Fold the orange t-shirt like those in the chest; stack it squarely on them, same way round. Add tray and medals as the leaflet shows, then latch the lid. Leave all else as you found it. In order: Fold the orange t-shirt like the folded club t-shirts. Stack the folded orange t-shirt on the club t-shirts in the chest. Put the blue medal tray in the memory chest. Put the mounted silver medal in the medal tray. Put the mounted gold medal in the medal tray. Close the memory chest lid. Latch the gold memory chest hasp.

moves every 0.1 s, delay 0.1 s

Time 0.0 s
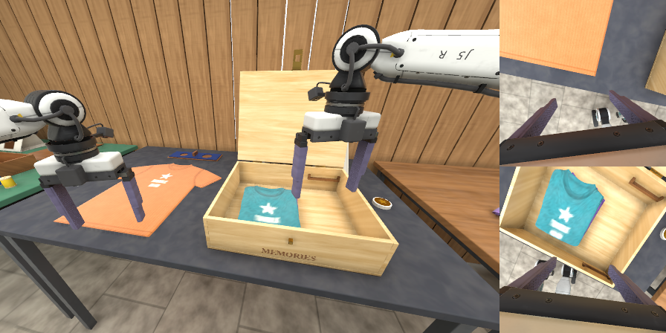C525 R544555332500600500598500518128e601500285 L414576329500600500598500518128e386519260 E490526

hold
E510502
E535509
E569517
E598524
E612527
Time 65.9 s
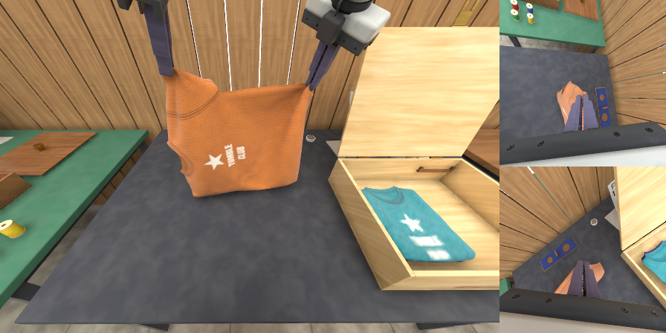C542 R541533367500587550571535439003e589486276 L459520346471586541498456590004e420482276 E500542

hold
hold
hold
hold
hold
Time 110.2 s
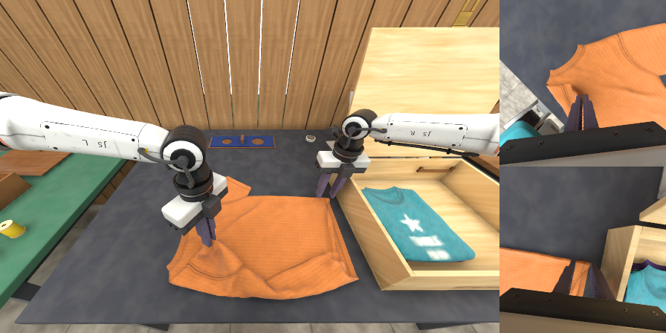C542 R566615342500600500600500500035e610527284 L475607299500599490552509585004e405518292 E500542

L501521510507502499500
L501517507506501500500
L500513505504500500500
hold
L500502501501500500500
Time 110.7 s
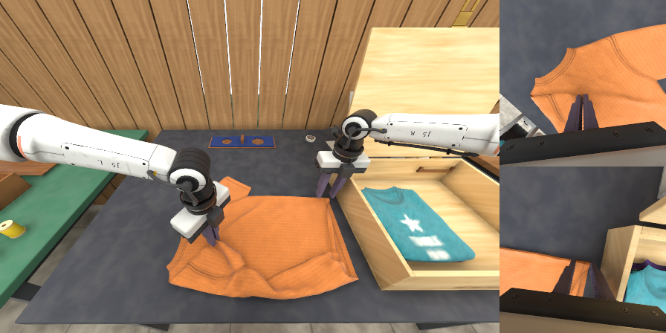C542 R566615342500600500600500500035e610527284 L476617303500600499554501584004e407521293 E500542

L500500500
hold
hold
R499496494
R498491488500500500503
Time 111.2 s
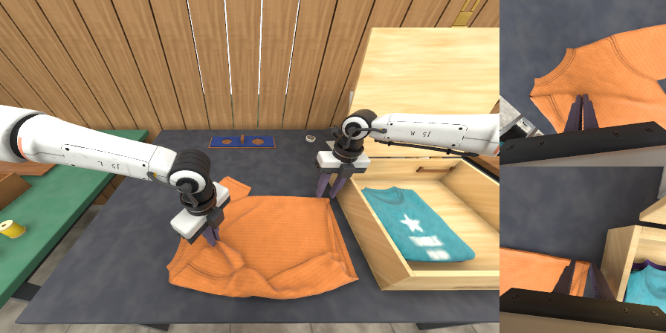C542 R566615341500600500600500500035e610527284 L476617303500600500554500584004e407521294 E500542

R497486480
R496483474500500500505
R494485471e511489486
R494488469
R494494468
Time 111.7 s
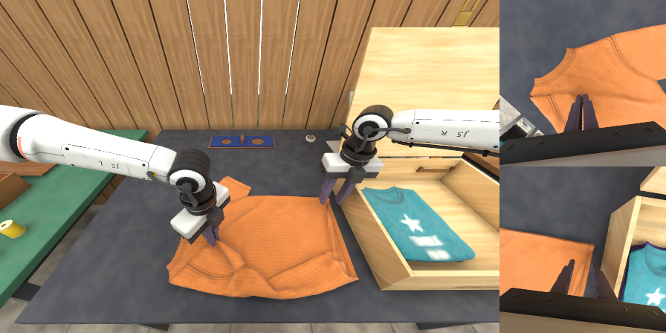C542 R564607329500600501600500500040e616522278 L476617303500600500554500584004e407521294 E500542

R494498467498500500500
R494501466497500500500
R493501466
R493502466498500500500e506498492
R494504467497500500500e505498493
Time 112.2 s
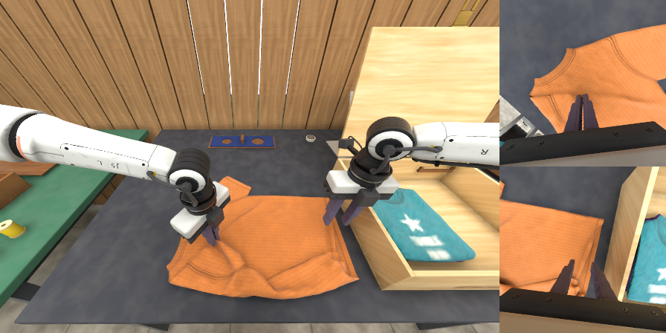C542 R560606310500600499600500500040e621522272 L476616303500600500554500584004e407521293 E500542

R494506467
R494506468498500500500
R495505474498500500500
R496505482
R498503490
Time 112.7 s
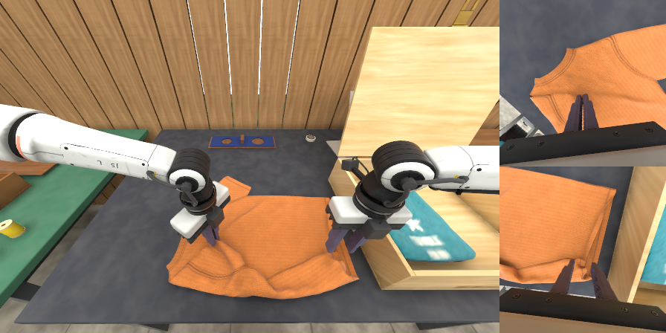C542 R557609294500600496600500500040e624522269 L476616303500600500554500584004e407521293 E500542

hold
hold
hold
R500503500
R500507500
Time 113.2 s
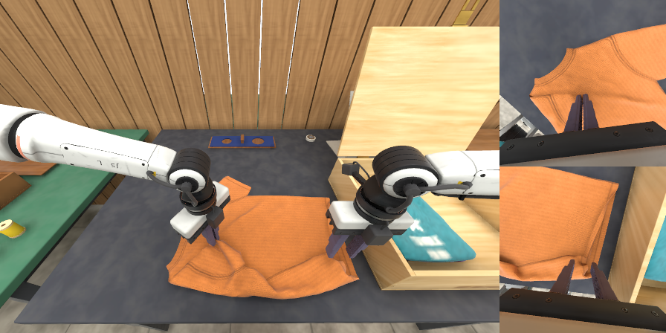C542 R557610292500600495600500500040e624522268 L476616303500600500554500584004e407521293 E500542

R500511500
R500513500
R500514500
R500513500
R500511500e497501504
